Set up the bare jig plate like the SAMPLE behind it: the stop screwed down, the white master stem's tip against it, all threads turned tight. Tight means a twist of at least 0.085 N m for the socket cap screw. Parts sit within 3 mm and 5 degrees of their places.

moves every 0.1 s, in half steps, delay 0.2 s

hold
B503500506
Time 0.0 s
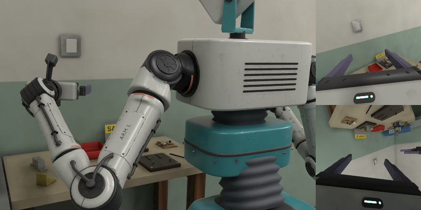C510 R550556572403509524474469408128e633590495 L428533507498507600600502501128e472568393

B510500520
B518501534
L497502500 B520501538
B514500527
hold
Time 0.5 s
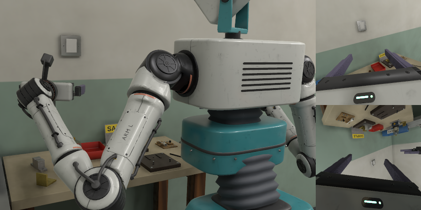C510 R539556576402509517481469407128e629590502 L422533502491507599600502509128e474568392

L504498502
hold
L500500500
hold
hold
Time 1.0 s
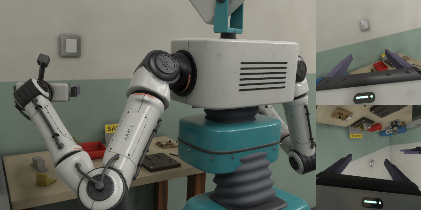C510 R534556577401509514484469406128e625590509 L420533500488507599599502512128e476568391

hold
R498504504498502497460 L498508501496502501460
R493510508495504491460 L497516500491502502460
R487518516492504483460 L496532498486506501460
R485526522490508477500 L493546498478508502500
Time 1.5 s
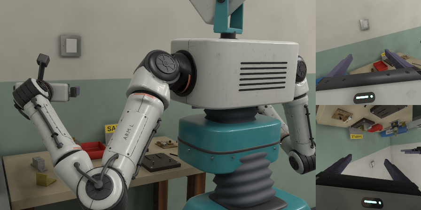C510 R534557578402511515482468407128e625590509 L420534499489509599599503511128e476568391

R481532528488510472500 L490556497471510502460
R478534527486510470460 L489564496467510503474
R480534529485512468460 L489566496467510503500
R482536529485512468460 L490566497467512503500
R482536529485512468476 L489566496467512503500
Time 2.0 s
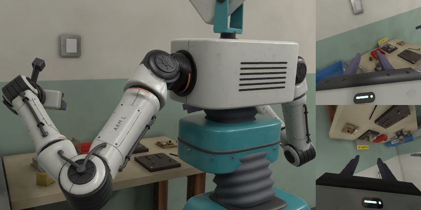C510 R529565584409536520467464413061e626588522 L417549499497533594600506501062e469561388

R481534528485512468500e461482569 L488564494467512503500
R484534528485512468500 L489566493467510503500
R484534528485512468500 L489564493467510503500
R484534525485512468500 L489562493467510503500
R483534524485512468500 L488564491467512503500
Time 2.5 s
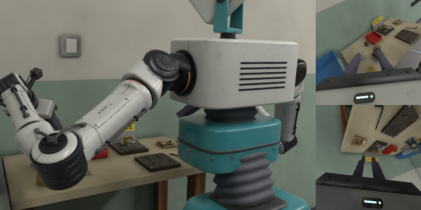C510 R524574593427564522447466423026e617583541 L414567497505560580599507488062e457550387

R483534524485510468500e459460561 L490564490467512503500
R485534522485510468500e471448566 L488562491467510503500
R489534524485512468500e474442564 L490562490467510503500
R487534523484512470500e469440558 L491560492468512505500
R486534521484512470500e463440550 L491552492472510504500
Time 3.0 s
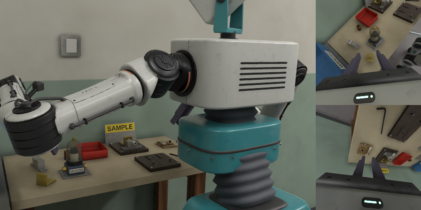C510 R519584599452586518429475434026e606572558 L411585495511582556597504475062e444537392

R489534521485512468500e455442543 L492540493478506502500
R489536519486510470500e446448532 L496526495486504501500
R490536516485510471500e442452523 L499514498491504502500
R493534513486510473500e443454515 L500506500
R497530510489510476500e447464507
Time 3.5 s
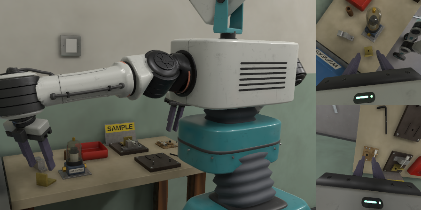C510 R516594605482598508417489445026e594556571 L410596493512592536594500467062e434524401

R499522506494508482500 L502500499
R501514502497504490500
R503508500
R500502500500500500500
R500500500
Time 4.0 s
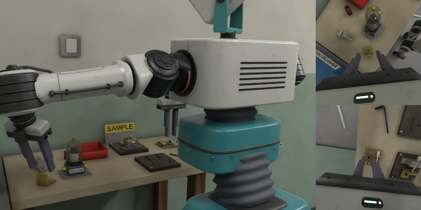C510 R515600607500600500412500452026e581548573 L410597493512593535594500467062e433523402

R500500500500500500500
R500500500 L498502501
L498508501
L500514500
L500524500
L500534500499500498500
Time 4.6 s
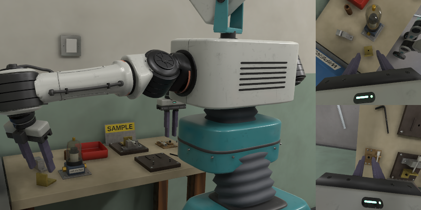C510 R515600607500600500412500452026e581548573 L410598493512593535594500467062e433522402

L500538500
L500534500500500500467
L500524500
L499514498
hold
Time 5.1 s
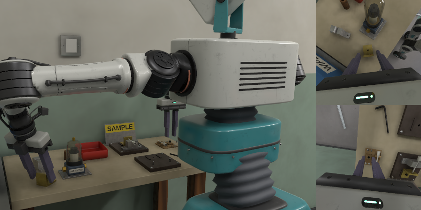C510 R515600607500600500412500452026e581548573 L410607493513593535594499466062e431519405

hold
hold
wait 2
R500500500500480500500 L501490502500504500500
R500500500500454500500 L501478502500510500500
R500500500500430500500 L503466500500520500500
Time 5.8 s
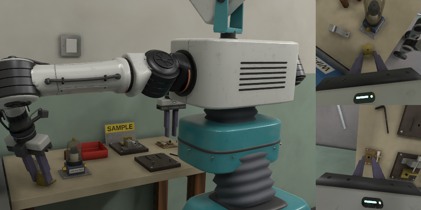C510 R515600607500600500412500452026e581548573 L410608493513593535594500467039e431518406

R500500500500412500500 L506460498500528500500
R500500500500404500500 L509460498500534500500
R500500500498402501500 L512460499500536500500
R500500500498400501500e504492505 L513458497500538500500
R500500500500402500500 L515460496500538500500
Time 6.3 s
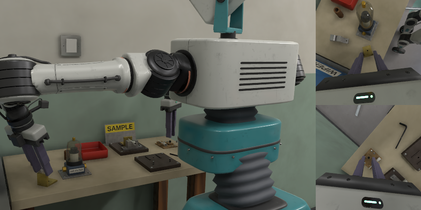C510 R515600607500600500463501407026e583545575 L411599493520593532585500448040e430517407

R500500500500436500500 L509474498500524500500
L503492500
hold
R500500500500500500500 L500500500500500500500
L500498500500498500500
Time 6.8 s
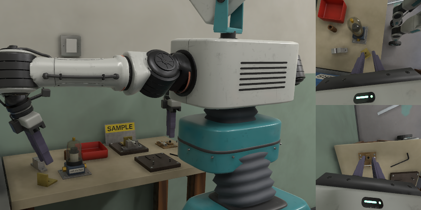C510 R515600607500600500528500404026e583543576 L413591492527593526569500428029e429513409

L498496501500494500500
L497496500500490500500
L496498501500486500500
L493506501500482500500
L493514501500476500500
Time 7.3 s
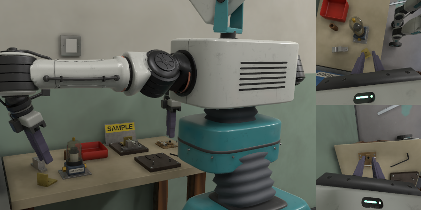C510 R515600607500600500528500404026e583543576 L413590492525593527573500432029e429515408

L493518501500470500500
L493520501500468500500
L494518502500472500500
L496516501500476500500
L496512501500484500500
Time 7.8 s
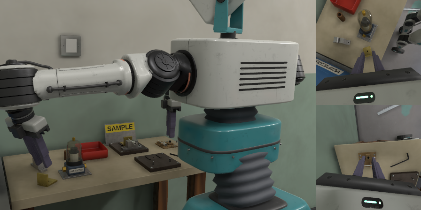C510 R515600607500600500528500404026e583543576 L411594493518593533588500453029e432520404

L497508500500490500500
hold
L500500500500498500533
hold
hold
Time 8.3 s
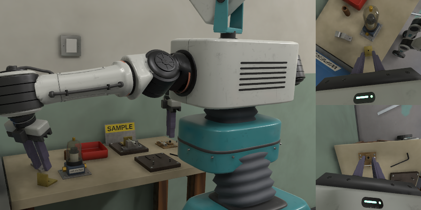C510 R515600607500600500528500404026e583543576 L410597493514593535593500463029e433523402

hold
hold
hold
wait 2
L500508500
L500516500
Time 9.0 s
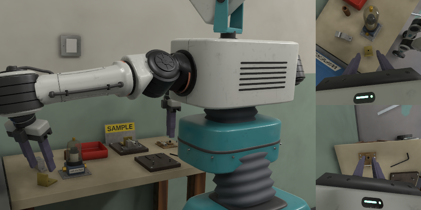C510 R515600607500600500528500404026e583543576 L410597493514593535593500463062e433523402

L500526500
L500534500502502499500
L500536500
L500532500500500500467
L500524500
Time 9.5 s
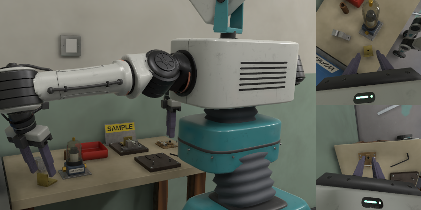C510 R515600607500600500528500404026e583543576 L410602493514593535593500463062e432521404

L500514500
L500506500
hold
hold
hold
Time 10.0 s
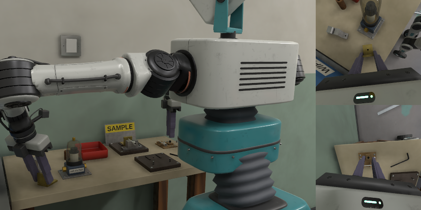C510 R515600607500600500528500404026e583543576 L410608493514593535593500463039e431518406

hold
R500500500500480500500 L500490500500504500500
R500500500500458500500 L502478499500510500500
R500500500500436500500 L503468500501520502500
R500500500500418500500 L506466501500528500500
R500498500500410500500 L507464499500532500500
R500500500500408500500 L509464498500536500500
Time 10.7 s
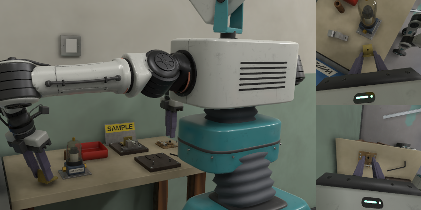C510 R515601607500600500555500417026e584541577 L411604493517593534589500455039e431519405

R500500500500408500500 L512464499500538500500
R500498500500410500500 L514462502500538500500
R500500500498410501500e501496502 L516464500500536500500
R500500500500408500500 L517466499500536500500e492478522
R500500500500408500500 L518466501500538500500e493478521
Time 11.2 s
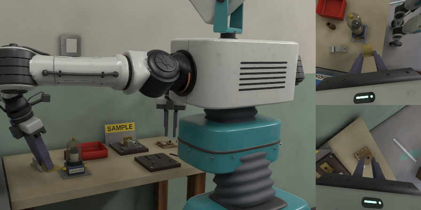C510 R515600607500600500599500488026e585538578 L414594493527593526569500427039e428512410

R500500500500412500500 L518466501500538500500e493476523
R500500500500428500500 L521468501500538500500e493476526
R500500500500448500500 L524470501499536498500
R500500500500474500500 L524472501499536498500
R500500500500492500500 L524472504502538499500
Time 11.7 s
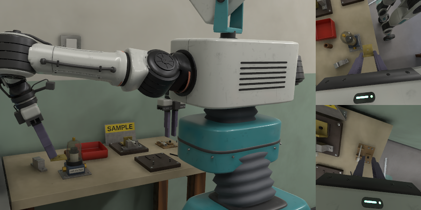C510 R515600607500600500576500564026e585536579 L419585493534593515538500408039e427505416

L525472503500538500500
L527474502500536500500
L527476505500536500500
L528476506500538500500
L528478506499538498500
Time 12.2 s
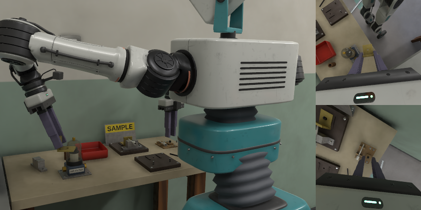C510 R515600607500600500568500573026e585536579 L426577493537593501503500400039e426498423

L528478506500536500500
L528480506500536500500
L529480508502538499500
L529482510500538497500
L527484509500536500500
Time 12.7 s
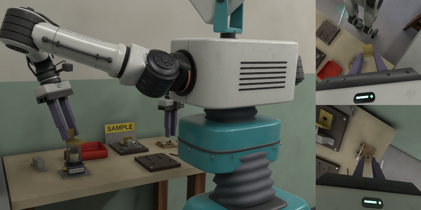C510 R515600607500600500568500573026e585536579 L433571495535593488468500405039e426492432

L529484510500536500500
L529484510500536500500
L529486510500536500500
L529486510500538500500
L530488512500538500500e506490536
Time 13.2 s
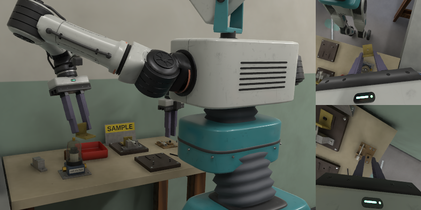C510 R515600607500600500568500573026e585536579 L441567498529593476436500423039e427486441

L530490515500536500500
L527490515500536500500
L527490515499538498500
L528492516500538497500
L528492516502536499500
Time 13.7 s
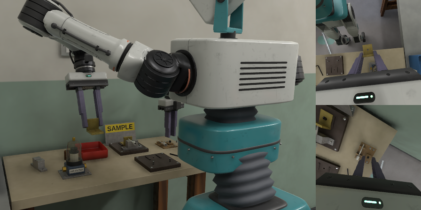C510 R515600607500600500568500573026e585536579 L449564501518593467413499451039e429482451

L528494516500536500500
L529496518500536500500
L528496519500536500500
L526496520500538500500
L528496519500538500500
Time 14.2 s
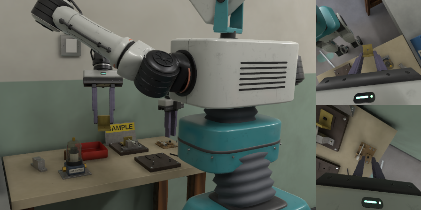C510 R515600607500600500568500573026e585536579 L457562506506593463401500485039e433479462

L525498519500534500500e509506531
L514500512502520499500e499514518
R500500500 L505500503e498506504
L500498500500500500500e500502500
hold
